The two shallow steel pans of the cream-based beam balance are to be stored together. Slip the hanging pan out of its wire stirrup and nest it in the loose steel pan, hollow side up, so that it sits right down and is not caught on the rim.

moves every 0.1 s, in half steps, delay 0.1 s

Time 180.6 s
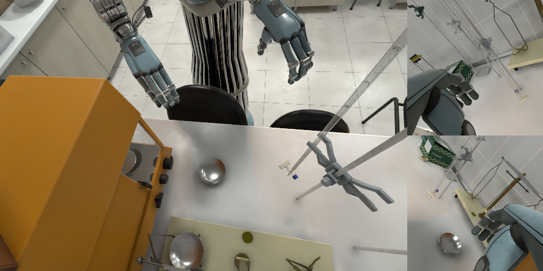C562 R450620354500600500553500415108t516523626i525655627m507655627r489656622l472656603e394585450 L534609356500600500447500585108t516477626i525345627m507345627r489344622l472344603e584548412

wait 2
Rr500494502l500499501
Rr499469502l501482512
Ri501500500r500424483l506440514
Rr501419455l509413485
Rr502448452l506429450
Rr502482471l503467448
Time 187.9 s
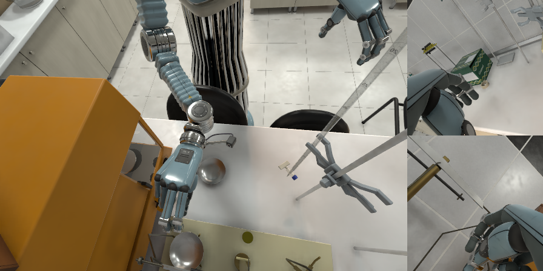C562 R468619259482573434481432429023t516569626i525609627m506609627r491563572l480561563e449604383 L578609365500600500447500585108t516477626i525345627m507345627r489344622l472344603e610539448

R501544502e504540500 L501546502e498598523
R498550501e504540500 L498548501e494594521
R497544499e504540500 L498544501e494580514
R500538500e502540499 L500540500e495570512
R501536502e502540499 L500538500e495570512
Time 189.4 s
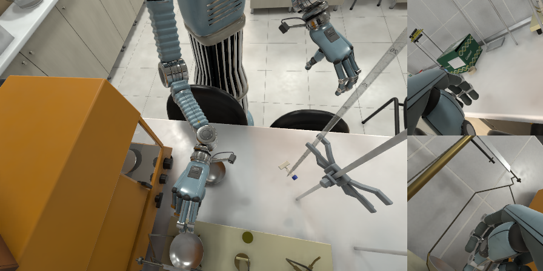C562 R469651259482573434481432429023t516569626i525609627m506609627r491563572l480561563e451637384 L578641366500600500447500585108t516477626i525345627m507345627r489344622l472344603e603605459

hold
hold
hold
hold
hold
hold
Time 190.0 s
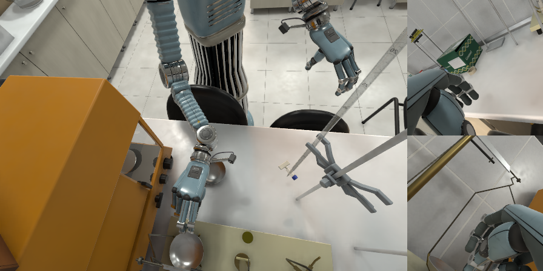C562 R469651259482573434481432429023t516569626i525609627m506609627r491563572l480561563e451637384 L578641365500600500447500585108t516477626i525345627m507345627r489344622l472344603e603605459

hold
hold
hold
hold
hold
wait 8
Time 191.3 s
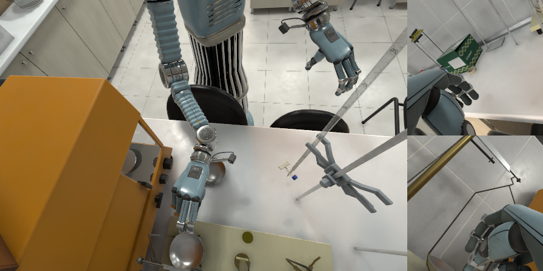C562 R468651259482573434481432429023t516569626i525609627m506609627r491563572l480561563e451637384 L578641365500600500447500585108t516477626i525345627m507345627r489344622l472344603e603605459

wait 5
R500500500
hold
hold
hold
hold
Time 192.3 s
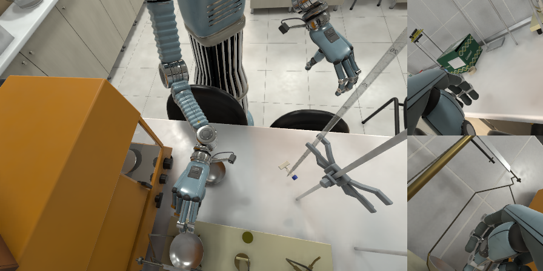C562 R469651259482573434481432429023t516569626i525609627m506609627r491563572l480561563e451637384 L578641365500600500447500585108t516477626i525345627m507345627r489344622l472344603e603605459

hold
hold
hold
hold
hold
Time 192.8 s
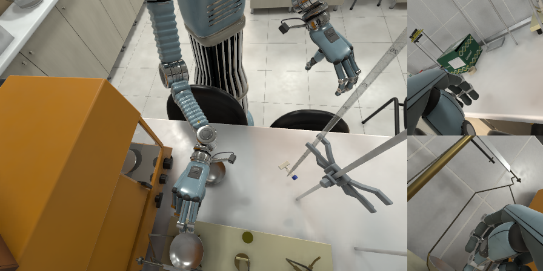C562 R469651259482573434481432429023t516569626i525609627m506609627r491563572l480561563e451637384 L578641365500600500447500585108t516477626i525345627m507345627r489344622l472344603e603605459

hold
hold
hold
hold
hold
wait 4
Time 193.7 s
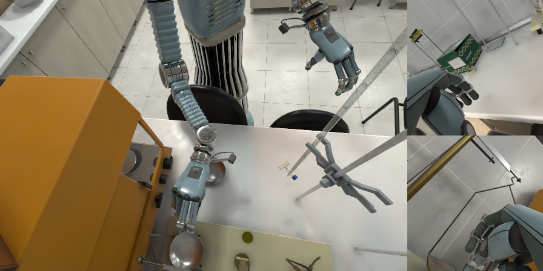C562 R469651259482573434481432429023t516569626i525609627m506609627r491563572l480561563e451637384 L578641365500600500447500585108t516477626i525345627m507345627r489344622l472344603e603605459

hold
hold
hold
hold
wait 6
R498512492500502500500
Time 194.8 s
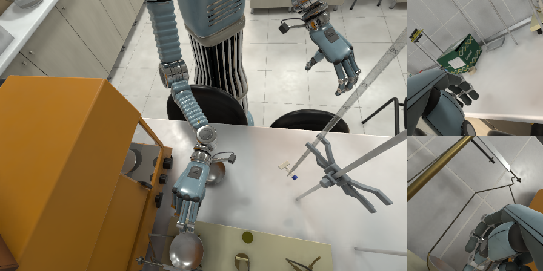C562 R469651259482573434481432429023t516569626i525609627m506609627r491563572l480561563e451637384 L578641365500600500447500585108t516477626i525345627m507345627r489344622l472344603e603605459

R495526485
R494534478
R496536478
R495530480
R494522483500502500500
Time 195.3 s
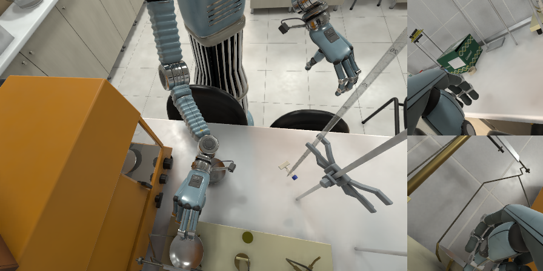C562 R467659254481573434480432430023t516569626i525609627m506609627r491563572l480561563e453634379 L578641365500600500447500585108t516477626i525345627m507345627r489344622l472344603e603605459

R495518485
R497512488
R499506494
R499502498
hold
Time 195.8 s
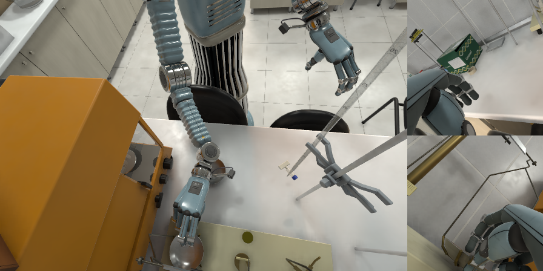C562 R466663251480573434479432430023t516569626i525609627m506609627r491563572l480561563e455630373 L578641365500600500447500585108t516477626i525345627m507345627r489344622l472344603e603605459

hold
Rt500500501i500498500m500498500
Rt500504501i500496501m500496501
Rt500504500m500496501
Ri500496500m500495500
Rt500502500i500495500m500495500
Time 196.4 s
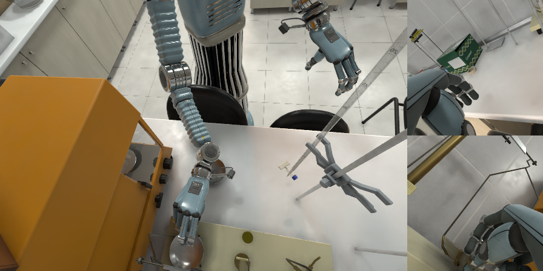C562 R466663251480573435479432430016t516573627i525605628m506606628r491563572l480561563e455630373 L578641365500600500447500585108t516477626i525345627m507345627r489344622l472344603e603605459

Rt500501500i500495500m500495500
Ri500495500m500495500
Rt499496501i500495500m500495500
Rt499495502i500495500m500495500
Ri500495500m500495500
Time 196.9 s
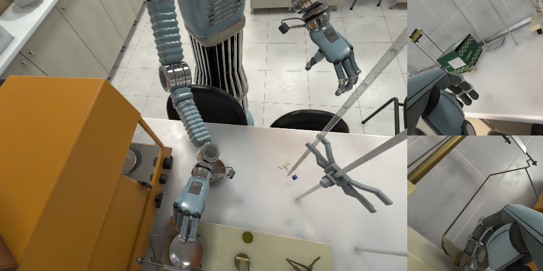C562 R466663251480573435479432430007t516574627i525598627m506598627r491563572l480561563e455630373 L578641365500600500447500585108t516477626i525345627m507345627r489344622l472344603e603605459

Rt501508497i500499499m500499499r500500499l500500499
Rt501516494i499497498m500497498r500500497l500500497
Rt502522491i498493497m500493496r500499496l501500496
Rt502520491i497489496m499490495r500499496
Rt502517492r500500496l501500497
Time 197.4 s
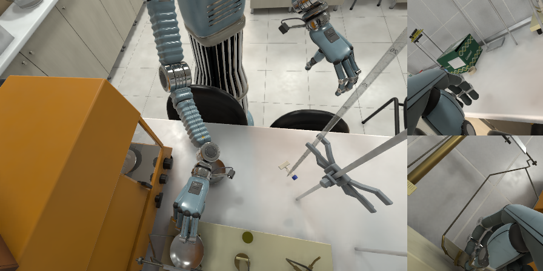C562 R466663251480573435479432430000t516580625i525595627m507595626r491562570l479561560e455630373 L578641365500600500447500585108t516477626i525345627m507345627r489344622l472344603e603605459

Rt502517493i498488496m499489496r499500496l501500497
Rr499500496l501500497
Rr499500496l500500497
Rt502518492r500500496l500500497
hold
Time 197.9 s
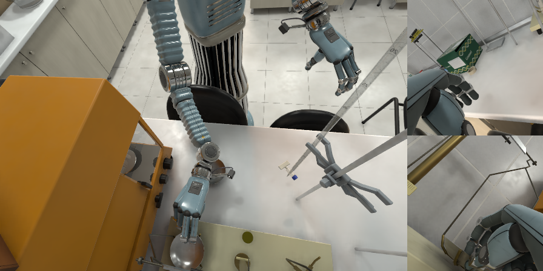C562 R466663251480573435479432430000t516580626i526594626m507594626r491561564l479561555e455630373 L578641365500600500447500585108t516477626i525345627m507345627r489344622l472344603e603605459

Rm498489495r500501497l500501497
R500488500
R501472502
R502460504r499502498
R503454505
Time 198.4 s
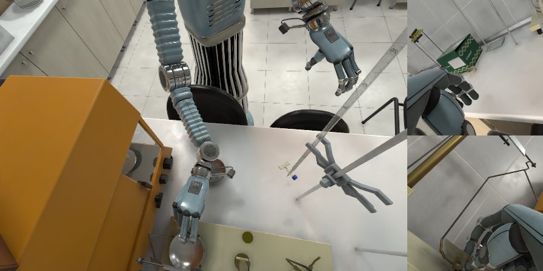C562 R466660251480573435479432430000t516580626i526594627m506594626r491562560l478562552e454631374 L578641365500600500447500585108t516477626i525345627m507345627r489344622l472344603e603605459

R516462519
R533478540r499502499l501500499
R547490555
R554496560
R550502565500498500500
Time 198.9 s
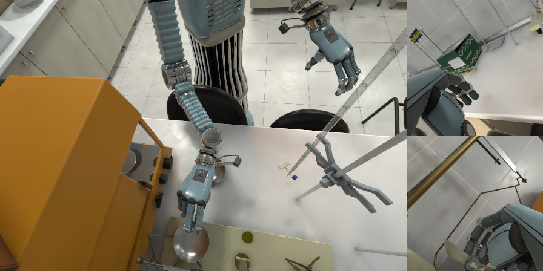C562 R475652261480573435479432430000t516580626i526594627m506594626r490564558l478563551e456638385 L578641365500600500447500585108t516477626i525345627m507345627r489344622l472344603e603605459

R543504570502494499500e488524548
R528510580506488499500e460524555
R513516590511482499500e443524570
R501520598513478498500e433522582
R491522600514474497500e424514586
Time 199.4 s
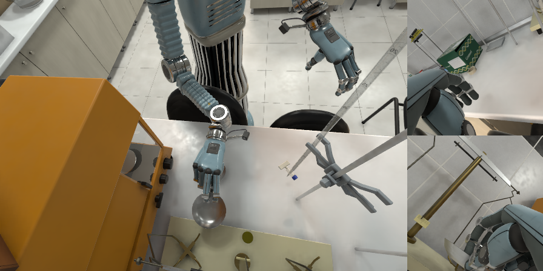C562 R483654280486577437485436425000t516580626i526594627m506594626r490564558l478562551e449643399 L578641365500600500447500585108t516477626i525345627m507345627r489344622l472344603e603605459

R485524596515474499500e418502583
R485524592515474499500e417492572
R489522581513476498500e424486559
R491518567511480499500e438484546
R494512547508486498500e457486530
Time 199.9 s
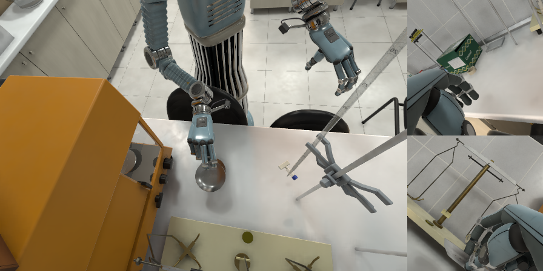C562 R480660308502585447505447415000t516580626i526594627m506594626r490564558l478562551e425643422 L578641365500600500447500585108t516477626i525345627m507345627r489344622l472344603e603605459

R496508529504492500500e472490516
R497506513503496501500
R498504505
hold
hold
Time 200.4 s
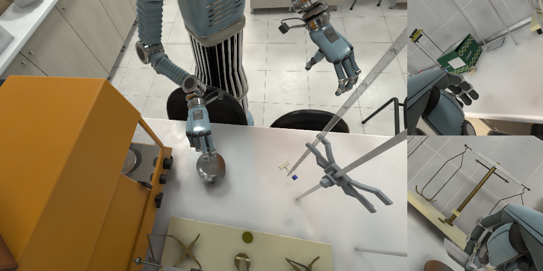C562 R480662314505587450509450414000t516580626i526594627m506594626r490564558l478562551e421641425 L578641365500600500447500585108t516477626i525345627m507345627r489344622l472344603e603605459

hold
R500502500
R498514501499500498500
R496528502
R496536502501500497500
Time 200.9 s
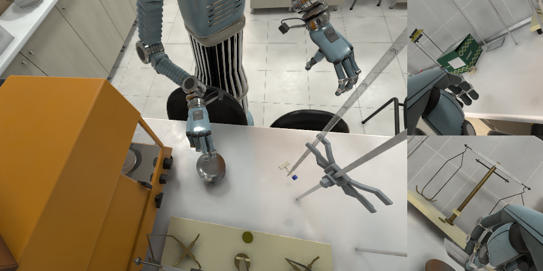C562 R480664314506587450509450414000t516580626i526594627m506594626r490564558l478562551e422641425 L578641365500600500447500585108t516477626i525345627m507345627r489344622l472344603e603605459

R498536501
R499528503
R499520503
R500510500
hold
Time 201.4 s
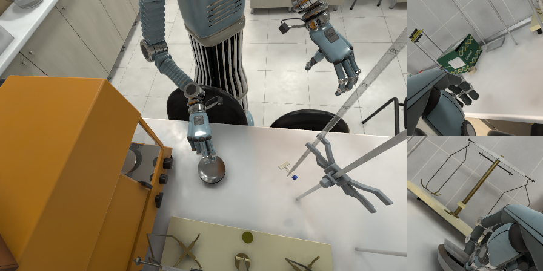C562 R479672314507587450509450414000t516580626i526594627m506594626r490564558l478562551e425643428 L578641365500600500447500585108t516477626i525345627m507345627r489344622l472344603e603605459

hold
hold
hold
R499500503t503516493
Rt501507497i499495498m500495498
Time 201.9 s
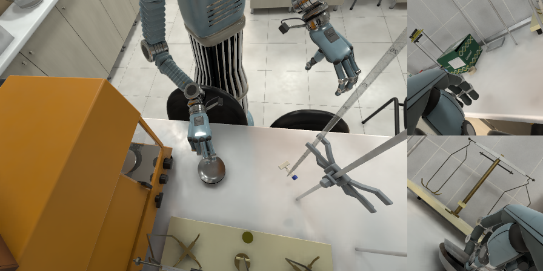C562 R479672314507587451508450414000t516580626i526594627m506594626r490564558l478562551e426643429 L578641365500600500447500585108t516477626i525345627m507345627r489344622l472344603e603605459

R499502503t500499500i500501500m500501500l500500501
R499504503t500499500i500503500m500503500l500500501
R500504504t499493500i500505500m500505500l501500500
R500500504t500492502i501515500m500514500r500500502l501500502
R500492504t500481501i500522500m500521500r500501505l502497505
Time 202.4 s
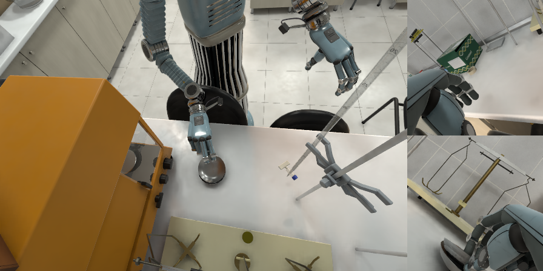C562 R479673315507587451508450414006t516575626i526598627m506599627r490565558l478563552e426643429 L578641365500600500447500585108t516477626i525345627m507345627r489344622l472344603e603605459

R499484503i499517500m500516500r500499506l501499504
R499480498i499508500r501496507l501499507e488496490
R500478496t500499500r501498506e488496486
R502478490r500498505l501500505e492498484
R503482487t501504498r500500503e496498482
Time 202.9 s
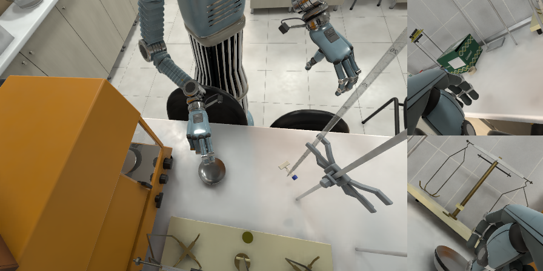C562 R479668315507587451508450414042t516558629i526618627m506617627r491562568l479560560e424642428 L578641365500600500447500585108t516477626i525345627m507345627r489344622l472344603e603605459

R502488490r500501502l501500502e497498486
R501494493r500501502e500500491
Re500500496
Rr499501501
hold
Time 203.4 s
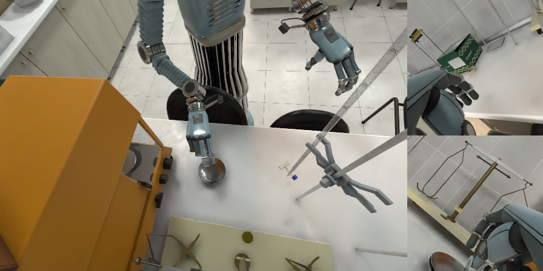C562 R480666312507587451508450414040t516561627i526618627m506617627r491562571l479560563e423642425 L578641365500600500447500585108t516477626i525345627m507345627r489344622l472344603e603605459

hold
hold
R498488510t500491500i500509500m500509500
R498476519503500501500
R498466528504500503500
